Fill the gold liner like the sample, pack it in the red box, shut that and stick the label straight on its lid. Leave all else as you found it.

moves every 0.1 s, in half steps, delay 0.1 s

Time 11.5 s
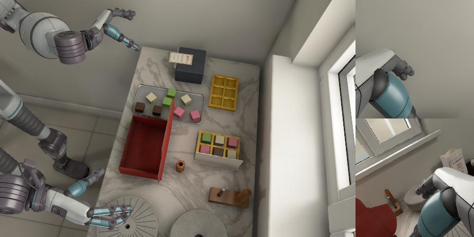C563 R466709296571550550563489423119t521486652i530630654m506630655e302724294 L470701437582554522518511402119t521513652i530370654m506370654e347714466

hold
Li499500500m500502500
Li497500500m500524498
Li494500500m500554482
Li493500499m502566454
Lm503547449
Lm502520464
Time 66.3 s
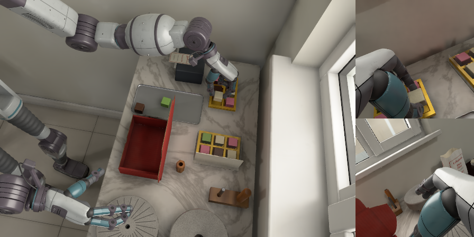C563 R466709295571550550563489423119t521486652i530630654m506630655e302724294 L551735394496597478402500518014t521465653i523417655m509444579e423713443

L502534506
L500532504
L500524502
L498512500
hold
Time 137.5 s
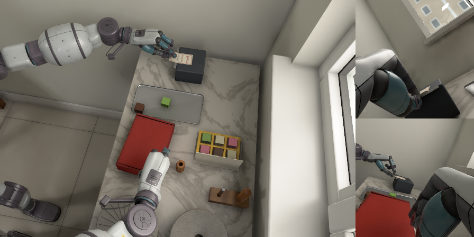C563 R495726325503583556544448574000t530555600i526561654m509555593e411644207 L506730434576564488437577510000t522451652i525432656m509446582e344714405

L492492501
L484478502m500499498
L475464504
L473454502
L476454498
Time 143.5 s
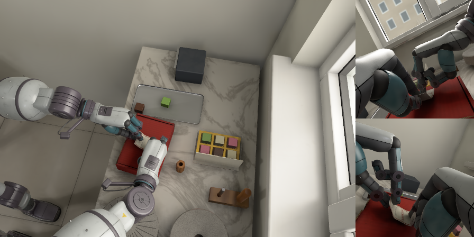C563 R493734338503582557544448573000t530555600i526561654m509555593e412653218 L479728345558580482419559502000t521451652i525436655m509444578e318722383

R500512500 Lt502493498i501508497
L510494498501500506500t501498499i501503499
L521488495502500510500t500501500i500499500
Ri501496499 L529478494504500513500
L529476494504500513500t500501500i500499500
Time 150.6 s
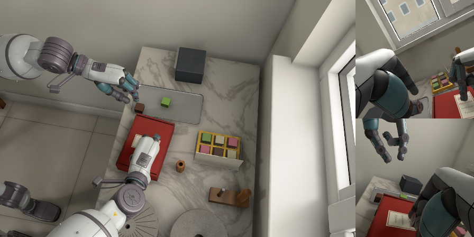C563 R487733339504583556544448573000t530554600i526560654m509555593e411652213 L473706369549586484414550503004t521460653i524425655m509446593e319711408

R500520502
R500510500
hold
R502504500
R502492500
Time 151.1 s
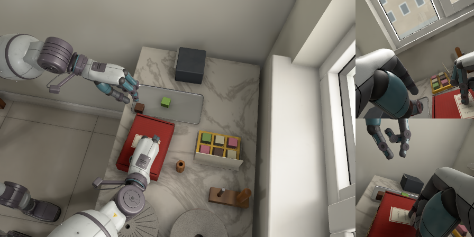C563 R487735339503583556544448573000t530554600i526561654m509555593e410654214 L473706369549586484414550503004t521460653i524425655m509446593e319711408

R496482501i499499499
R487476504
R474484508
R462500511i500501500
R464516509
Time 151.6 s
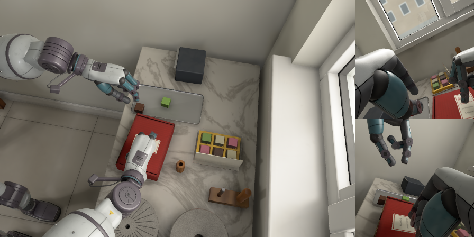C563 R482731341504583556544449573000t530554600i526559653m509555593e410651210 L473706369549586484414550503004t521460653i524425655m509446593e319711408

R479526505
R495524503
R502516502
R500510500
hold
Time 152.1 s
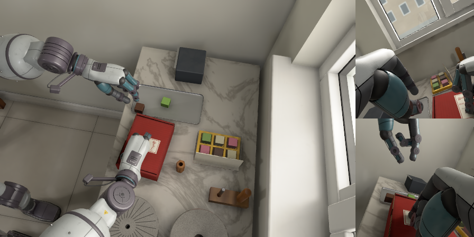C563 R480735341503583556544448573000t530554600i526559653m509555593e409655210 L473706369549586484414550503004t521460653i524425655m509446593e320711408

Ri499502501
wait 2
R502500502i499500500 L501498504t500502500i500497500
R500488500i500499500 L501494508t500506500i499494500
R497470495 L501490510t500509500i499491500
R488452484 L499490510t500511500i499489500
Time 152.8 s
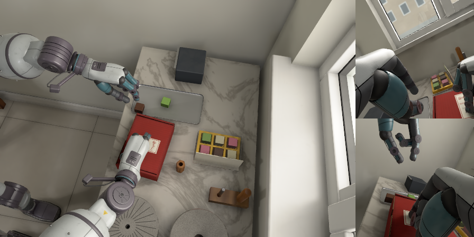C563 R479734341503583556544448573000t530555600i526560654m509555593e409653209 L473706370549586484414550503010t521463653i523421655m509446593e320711410

R471444465 L497488510t500511500i499489500
R453448447i500499500 L496486514t500511500i499489500
R445446435 L497482518t500511500i499489500
R443446433i500499500 L497482520t500512500i499489500
R445444435 L497482520t500512500i499489500
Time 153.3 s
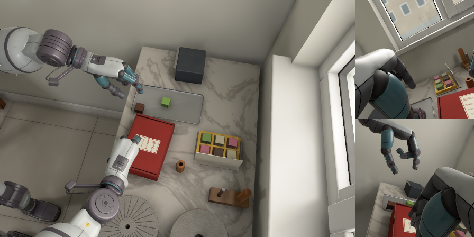C563 R470719330504583556544448573000t530555600i526560654m509555593e404642190 L472702374549586484414550503035t521480653i522403655m509446593e319708414

R444448439 L497484518t500510500i500490500
R453454447 L498486514
R462462454 L499492510i500497499
R474474468 L499494510
R485484482 L500494510
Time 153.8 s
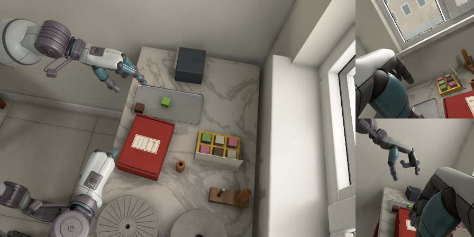C563 R458707316504583556545448573000t530555600i526560654m509555593e397632174 L472698377549586484414550503053t521492654i521392655m509446593e319706417

R491494493 L501496506
hold
hold
hold
hold
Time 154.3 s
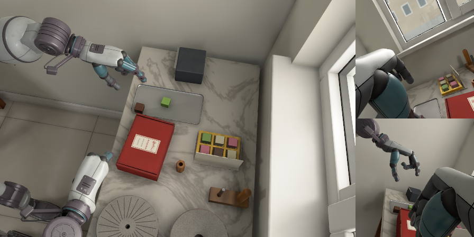C563 R456706314503583556544448573000t530555600i526560654m509555593e396631173 L472698379549586484414550503053t521492654i521392654m509446593e319705418

L498500500
hold
L498500500
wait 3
Rt500500502i500503501
Rt498498520i497520505
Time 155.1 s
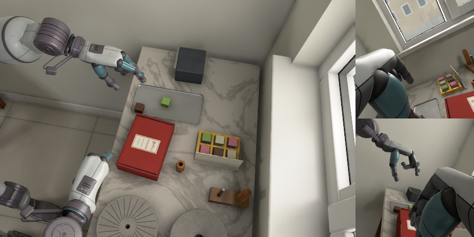C563 R456706314503583556544448573000t530555600i526560654m509555593e396631173 L471698378549586484414550503053t521492654i521392654m509446593e319705418

Rt495478545i496541505
Rt493444549i497552501
Rt494439531i499547496
Rt497455508i500531494
Rt499480497
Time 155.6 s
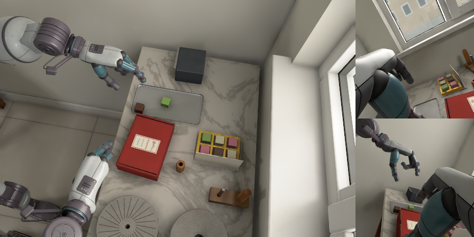C563 R456706314503583556544448573074t522494654i522622655m509555593e396631173 L471698378549586484414550503053t521492654i521392654m509446593e319705418

Rt499492498
hold
hold
hold
hold
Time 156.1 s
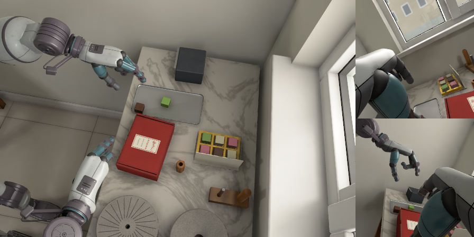C563 R456706314503583556544448573085t521486652i522628653m509555593e396631173 L471698378549586484414550503053t521492654i521392654m509446593e319705418

hold
hold
hold
hold
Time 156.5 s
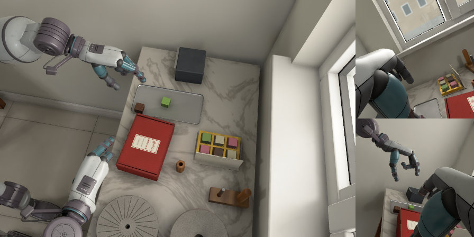C563 R456706314503583556544448573085t521486652i522628653m509555593e396631173 L471698378549586484414550503053t521492654i521392654m509446593e319705418

hold
hold
hold
hold
hold
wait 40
done
